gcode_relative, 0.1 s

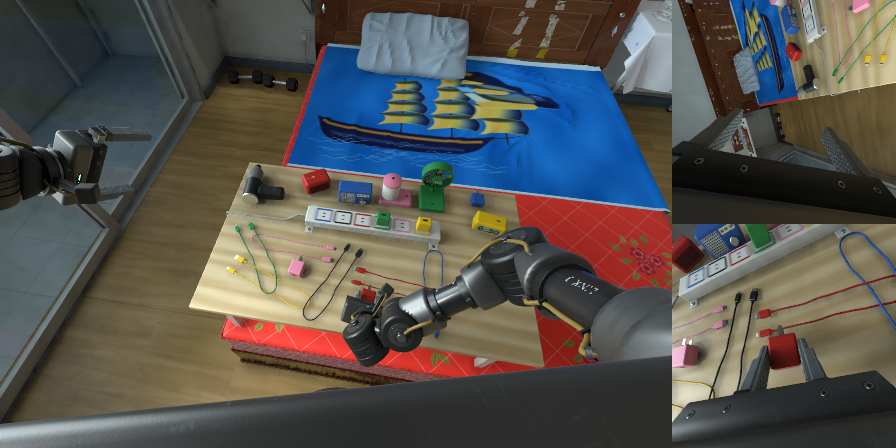R 410 -114 806, 66 -17 -73, -36 -93 -11, 37. L 573 328 1172, 66 -43 -62, -35 55 -76, 110. Base. Head -5 57. Camera 120 -6 1612, 55 -5 -84, -9 -100 0

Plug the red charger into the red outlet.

T1 G91 G1 X7.9 Y-1.3 Z6.6 A5.2 B-0.8 C-5.5 S26.0
